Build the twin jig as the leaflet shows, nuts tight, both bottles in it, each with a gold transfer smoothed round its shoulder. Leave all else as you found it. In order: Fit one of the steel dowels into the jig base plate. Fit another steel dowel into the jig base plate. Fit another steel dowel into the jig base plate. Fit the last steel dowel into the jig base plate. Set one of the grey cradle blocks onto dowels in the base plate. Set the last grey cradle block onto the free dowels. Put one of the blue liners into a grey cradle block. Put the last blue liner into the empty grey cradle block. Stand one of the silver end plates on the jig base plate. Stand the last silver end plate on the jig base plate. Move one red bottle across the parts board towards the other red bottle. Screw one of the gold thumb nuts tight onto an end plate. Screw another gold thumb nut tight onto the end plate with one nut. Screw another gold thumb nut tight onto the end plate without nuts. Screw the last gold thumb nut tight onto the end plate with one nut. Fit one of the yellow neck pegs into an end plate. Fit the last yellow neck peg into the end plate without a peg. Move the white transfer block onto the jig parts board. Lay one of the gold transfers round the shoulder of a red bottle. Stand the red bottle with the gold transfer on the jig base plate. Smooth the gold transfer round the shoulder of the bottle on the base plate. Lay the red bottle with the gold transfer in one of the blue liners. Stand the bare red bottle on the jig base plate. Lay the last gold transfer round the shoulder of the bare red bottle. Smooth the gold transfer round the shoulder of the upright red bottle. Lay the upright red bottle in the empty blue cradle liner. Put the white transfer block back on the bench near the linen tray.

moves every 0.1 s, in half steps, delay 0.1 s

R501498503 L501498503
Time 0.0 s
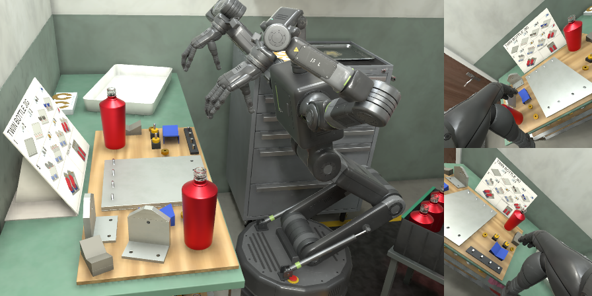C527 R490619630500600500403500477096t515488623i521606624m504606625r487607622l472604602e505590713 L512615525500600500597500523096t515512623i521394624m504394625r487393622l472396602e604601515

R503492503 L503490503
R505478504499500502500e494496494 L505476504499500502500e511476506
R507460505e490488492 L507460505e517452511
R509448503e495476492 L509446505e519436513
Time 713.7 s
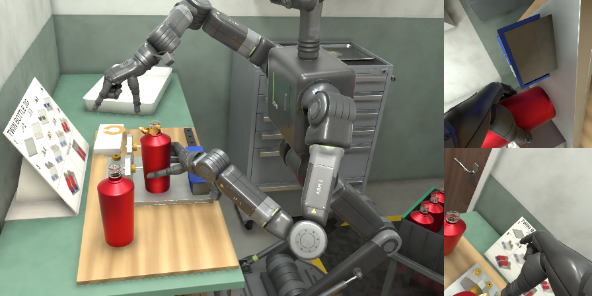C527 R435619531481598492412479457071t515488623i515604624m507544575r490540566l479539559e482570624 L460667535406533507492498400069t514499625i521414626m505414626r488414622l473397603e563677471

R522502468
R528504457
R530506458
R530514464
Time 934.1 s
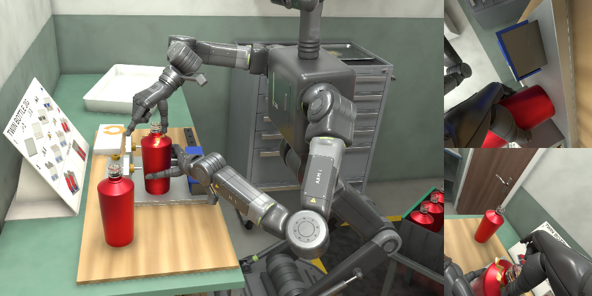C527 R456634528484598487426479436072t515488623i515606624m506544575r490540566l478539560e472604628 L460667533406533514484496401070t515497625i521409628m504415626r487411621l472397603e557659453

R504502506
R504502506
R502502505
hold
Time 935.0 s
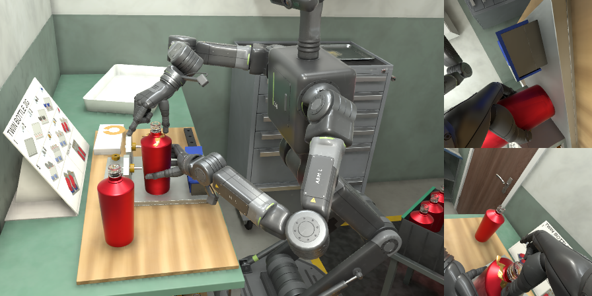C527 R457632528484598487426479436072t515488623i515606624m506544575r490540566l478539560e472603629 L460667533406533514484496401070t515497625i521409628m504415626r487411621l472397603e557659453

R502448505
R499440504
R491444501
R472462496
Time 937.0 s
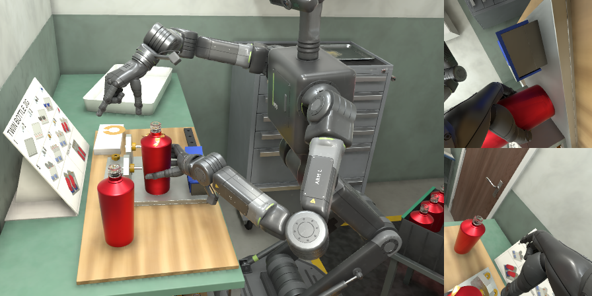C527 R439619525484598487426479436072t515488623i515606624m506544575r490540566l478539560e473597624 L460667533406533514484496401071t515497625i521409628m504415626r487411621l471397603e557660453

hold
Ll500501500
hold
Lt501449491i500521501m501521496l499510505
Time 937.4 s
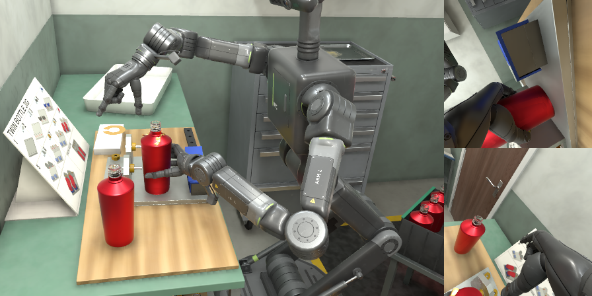C527 R439619525484598487426479436072t515488623i515606624m506544575r490540566l478539560e473597624 L460667533407533514484496401070t512497625i521409628m504414626r487411621l472397603e557660453

hold
hold
hold
Lt500448491i501521501m501520496l501504502
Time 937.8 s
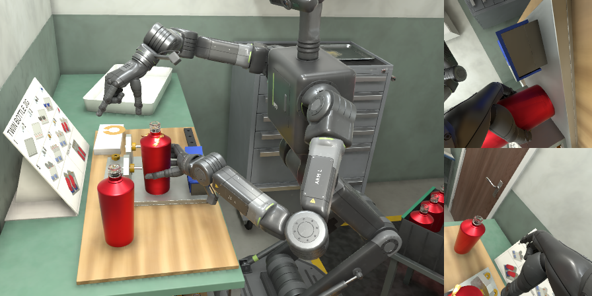C527 R439619525484598487426479436072t515488623i515606624m506544575r490540566l478539560e473597624 L460667533406533514484496401071t515497625i520409628m504415626r487411621l471402606e557660453

hold
hold
Ll501500500
hold
hold
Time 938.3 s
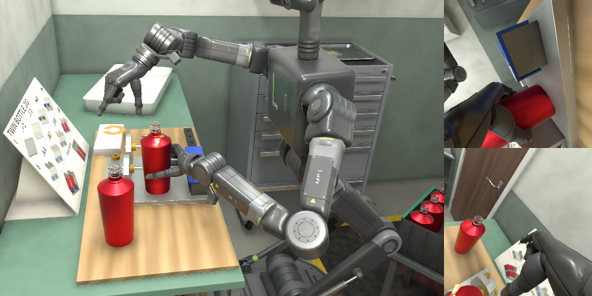C527 R439619525484598487426479436072t515488623i515606624m506544575r490540566l478539560e473597624 L460667533406532513484496401070t516497625i521409628m504415626r487411621l471398604e557660453

Lt498448491l500501501
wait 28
Lt497449491i500521501l501503501
hold
hold
hold
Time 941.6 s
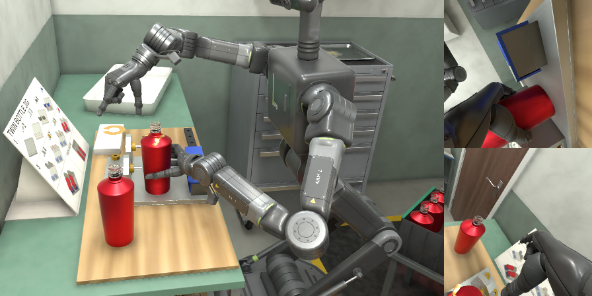C527 R439619525484598487426479436072t515488623i515606624m506544575r490540566l478539560e473597624 L460667533406533513484496401071t515498625i520409628m503415626r487411621l472397603e557660453

hold
hold
hold
hold
hold
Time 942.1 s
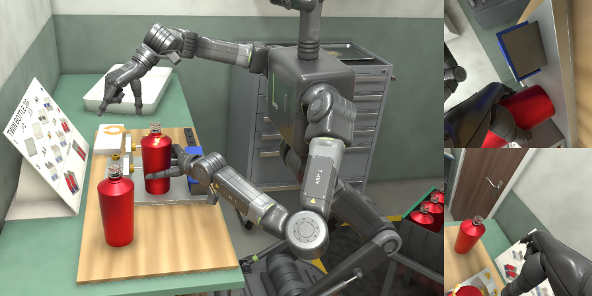C527 R439619525484598487426479436072t515488623i515606624m506544575r490540566l478539560e473597624 L460667533406533513484496401071t515497625i520409628m503415626r487411621l471397603e557660453

hold
hold
hold
Lt497448491l500503502
hold
hold
Ll501502501
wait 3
Lt498449491l500502501
hold
Li501522501l500501500
hold
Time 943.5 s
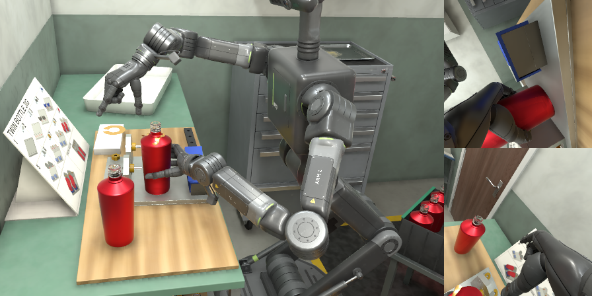C527 R439619525484598487426479436072t515488623i515606624m506544575r490540566l478539560e473597624 L460667533407533514484496401070t513497625i520409628m503414626r487411621l472397603e557660453

hold
Lt502449491l499501501
Ll499511506
Lt503449491l499506504
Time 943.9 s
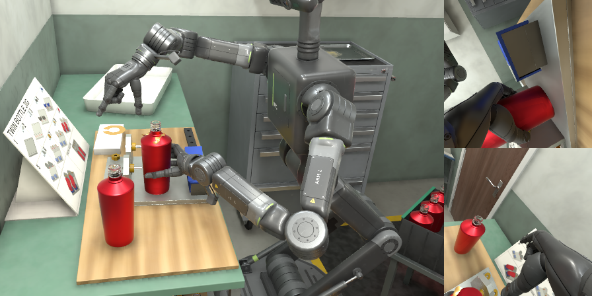C527 R439619525484598487426479436072t515488623i515606624m506544575r490540566l478539560e473597624 L460667533407533514484496401070t512497625i521409628m503414626r487411621l471397603e557660453

Ll500499500
Ll501501501
hold
Ll500502501
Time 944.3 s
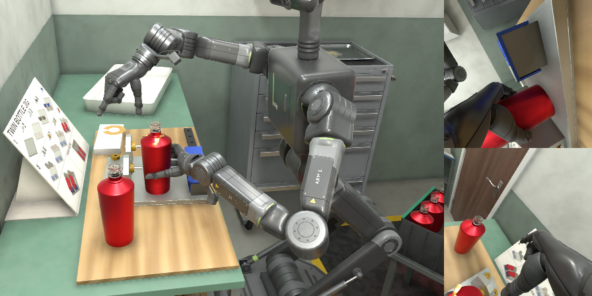C527 R439619525484598487426479436072t515488623i515606624m506544575r490540566l478539560e473597624 L460667533406533514484496401070t515497625i521409628m503415626r487411621l471398604e557660453

hold
Li500522501l500499500
hold
hold
Ll500503502
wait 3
L501500503
L501498503
L501496504
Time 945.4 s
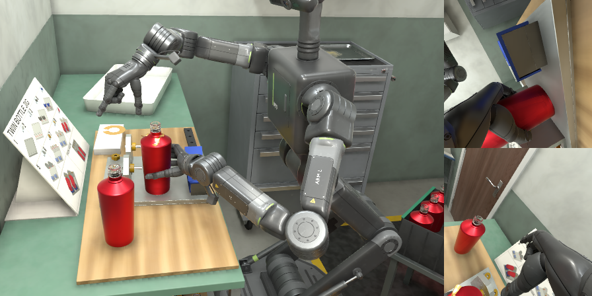C527 R439619525484598487426479436072t515488623i515606624m506544575r490540566l478539560e473597624 L460667533407533514484496401071t515497625i520408628m503415626r487411621l471396603e557660453

hold
hold
L501498503
hold
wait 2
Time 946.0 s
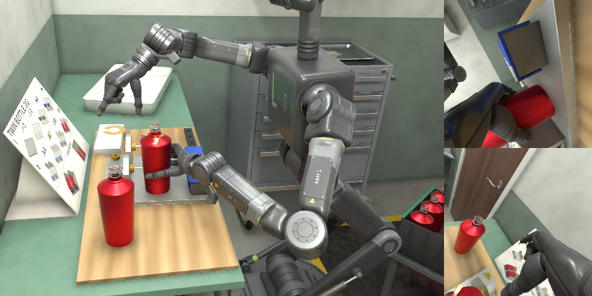C527 R439619525484598487426479436072t515488623i515606624m506544575r490540566l478539560e473597624 L460667533407533513484496401071t515497625i521408628m504414626r487411621l471396603e557660453

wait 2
R512488502499504504500t500509502i500497501 L501500503498496499500
R527480501497508508500t500514502i500492502 L503500503498492499500
R542484501494512511500t500516501i500487501 L506498502501486498500
R551496499493514512500t500512500i500486501 L506498500501482498500
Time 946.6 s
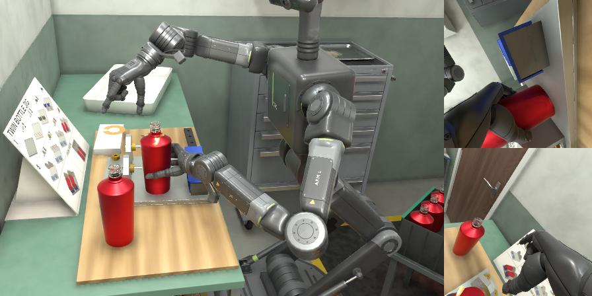C527 R443616524479597485424475440054t515501625i515597626m506544575r490540566l478539560e473595624 L460667533406533508490496401071t515497625i521408628m504414627r487411621l471396603e558663456

R554504498493516514500t500510500i500489500 L506498500498480499500
R554504498493516514500t500512500i500488500 L506498500498480499500
R554504498493516512500t500514500i500489500 L507498498500480500500
R554506498493516512500t500511500i500489500e504490472 L507498498500478500500
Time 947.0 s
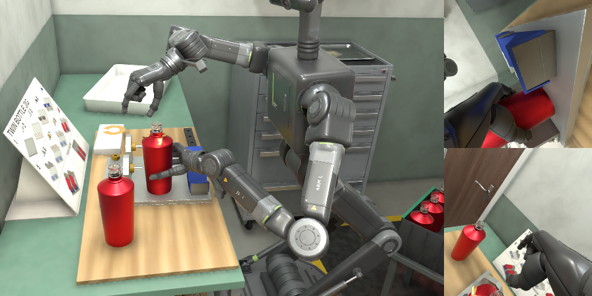C527 R454617524468593483421464451031t515516625i515581626m506544575r490540566l478539560e473594621 L461667532406533495504496400071t515497625i521408628m504414627r487411621l471396603e562671463

R555506496493516514500t500509500i500488500e505486470 L507498498498478499500
R555504496493516514500t500508500i500487500 L506498500498480499500
R554504498493516514500t500500499i500496500 L506498500498480499500
R554504498493516512500t501516495i502482495m500500498r500500499l500500499 L507498498499478497500
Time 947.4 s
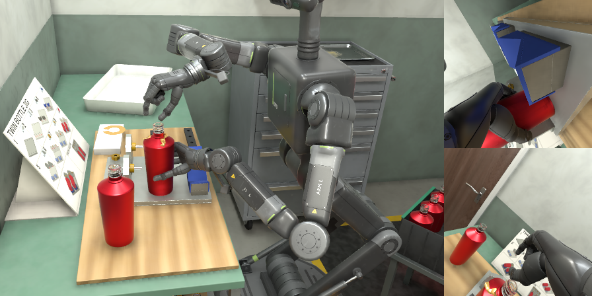C527 R465619523456588483420453463015t515525625i515568626m506543574r490540566l478539560e474592613 L462667531408533480520496402071t515497625i521408628m504414627r487411621l471396603e565678473

R554506498493516512500t500501500i500496500m499500500r499500500l501500500 L507498498501478498500
R554508498493516512500t500501501m500500501e519476443 L506498500500480500500
R546518497493514512500t500497501i500504501m500500501r500500501e521470448 L506498500498480499500l500504502
R537526498496512511500t502523492i504477490m500500498r500501498l500500499e517486453 L506498500499480497500
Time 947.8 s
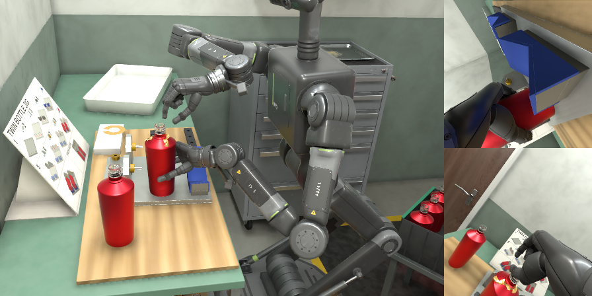C527 R475621522446583483421444475009t515529624i515563625m506543574r490540566l479539559e478589602 L464667530412533466534496406071t515497625i521408628m504414627r487411621l471397603e567684483

R523538500t500501500i500501500m500500499r501500500l500500501e509512465 L506498500499480497500
R510546502t501508498i501493498m500500499r500500499l500500499 L504500499500482500500i500524501l499500500
R503546503500502500500t499491503i498511504m500500501r500500501l500500501e496536488 L504498501500486500500
R501540503e495538492 L502498501499490497500
